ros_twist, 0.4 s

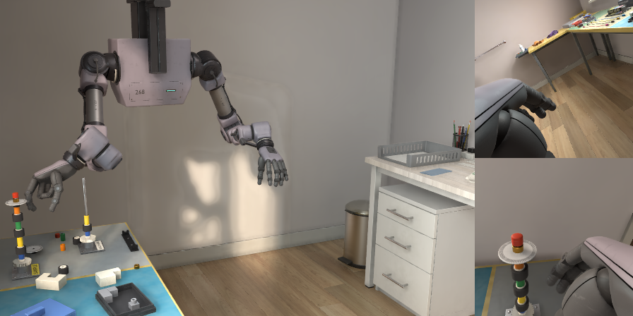R 573 -477 930, 41 -27 -87, -53 -85 2, 41, tips 15 19 125, 23 75 126, 5 75 126, -11 40 66, -27 38 59. L 403 306 862, 21 -17 -96, -97 4 -22, 96, tips 15 12 123, 26 -105 124, 5 -106 125, -16 -106 122, -40 -102 103. Base. Camera 2036 -574 1379, -88 41 -22, 42 91 0

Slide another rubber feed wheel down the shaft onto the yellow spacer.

right_twist: {linear: {x: 0.108, y: 0.062, z: -0.181}, angular: {x: 0.00, y: -0.04, z: 0.20}}
right_gripper: {position: 0.041}
right_thumb: {thumb_x: 0.000, thumb_y: 0.000, thumb_z: 0.000}
right_index: {index_x: 0.000, index_y: 0.000, index_z: 0.000}
right_middle: {middle_x: 0.000, middle_y: 0.000, middle_z: 0.000}
right_ring: {ring_x: 0.000, ring_y: 0.000, ring_z: 0.000}
right_little: {little_x: 0.000, little_y: 0.000, little_z: 0.000}
left_twist: {linear: {x: 0.000, y: 0.000, z: 0.000}, angular: {x: 0.00, y: 0.00, z: 0.00}}
left_gripper: {position: 0.096}
left_thumb: {thumb_x: 0.000, thumb_y: 0.000, thumb_z: 0.000}
left_index: {index_x: 0.000, index_y: 0.000, index_z: 0.000}
left_middle: {middle_x: 0.000, middle_y: 0.000, middle_z: 0.000}
left_ring: {ring_x: 0.000, ring_y: 0.000, ring_z: 0.000}
left_little: {little_x: 0.000, little_y: 0.000, little_z: 0.000}
cmd_vel: {linear: {x: 0.000, y: 0.000}, angular: {z: 0.000}}
